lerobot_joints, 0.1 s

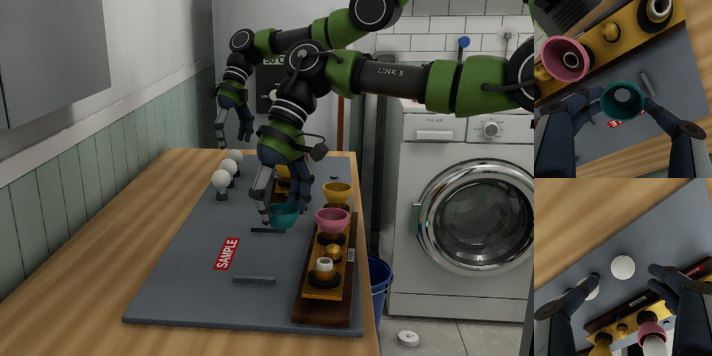R joints 20 30 50 41 -77 89, 631 -345 112, 0 0 -100, -47 -89 0, 68, tips 0 -43 145, 12 42 146, -12 42 147. L joints -21 -4 98 -38 -82 -104, 458 148 126, 1 -1 -100, 60 80 0, 51, tips 0 34 145, 12 -34 147, -12 -34 147. Torso joints 760. Base. Camera 373 971 470, 12 -94 -33, -99 -13 -1
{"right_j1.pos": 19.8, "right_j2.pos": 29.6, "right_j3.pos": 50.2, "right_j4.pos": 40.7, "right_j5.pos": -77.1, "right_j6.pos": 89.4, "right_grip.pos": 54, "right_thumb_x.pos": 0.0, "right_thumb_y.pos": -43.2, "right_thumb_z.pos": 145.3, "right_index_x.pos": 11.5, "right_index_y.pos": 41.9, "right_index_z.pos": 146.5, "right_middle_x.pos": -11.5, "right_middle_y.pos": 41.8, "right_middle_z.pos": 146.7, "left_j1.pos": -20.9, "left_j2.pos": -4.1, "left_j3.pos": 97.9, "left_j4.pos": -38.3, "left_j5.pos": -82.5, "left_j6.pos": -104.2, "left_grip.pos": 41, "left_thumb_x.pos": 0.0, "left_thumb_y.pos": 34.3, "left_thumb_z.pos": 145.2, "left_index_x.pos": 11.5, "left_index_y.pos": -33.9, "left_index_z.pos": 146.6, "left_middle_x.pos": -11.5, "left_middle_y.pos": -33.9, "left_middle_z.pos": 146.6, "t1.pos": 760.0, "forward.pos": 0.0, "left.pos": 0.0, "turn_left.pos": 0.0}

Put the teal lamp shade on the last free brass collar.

{"right_j1.pos": 19.8, "right_j2.pos": 29.7, "right_j3.pos": 50.0, "right_j4.pos": 40.7, "right_j5.pos": -77.0, "right_j6.pos": 89.4, "right_grip.pos": 54, "right_thumb_x.pos": 0.0, "right_thumb_y.pos": -42.6, "right_thumb_z.pos": 145.3, "right_index_x.pos": 11.5, "right_index_y.pos": 42.3, "right_index_z.pos": 146.5, "right_middle_x.pos": -11.5, "right_middle_y.pos": 41.6, "right_middle_z.pos": 146.6, "left_j1.pos": -15.2, "left_j2.pos": -11.2, "left_j3.pos": 104.8, "left_j4.pos": -37.7, "left_j5.pos": -79.5, "left_j6.pos": -108.1, "left_grip.pos": 29, "left_thumb_x.pos": 0.0, "left_thumb_y.pos": 24.4, "left_thumb_z.pos": 143.7, "left_index_x.pos": 11.5, "left_index_y.pos": -24.8, "left_index_z.pos": 145.1, "left_middle_x.pos": -11.5, "left_middle_y.pos": -25.7, "left_middle_z.pos": 145.5, "t1.pos": 760.0, "forward.pos": 0.0, "left.pos": 0.0, "turn_left.pos": 0.0}
